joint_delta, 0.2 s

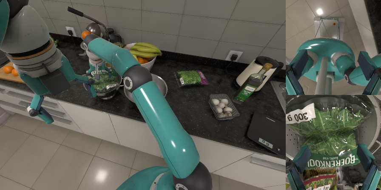R joints 0 54 41 -22 73 33, 692 -265 1000, 23 -2 -97, 50 86 10, 91. L joints -51 32 56 -13 108 49, 368 -57 1247, 0 0 -100, 0 -100 0, 96. Torso joints 537. Camera 117 -53 1510, 47 -44 -77, -69 -72 0

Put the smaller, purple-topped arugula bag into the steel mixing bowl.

R495490496499506500500 L500499501500500500500
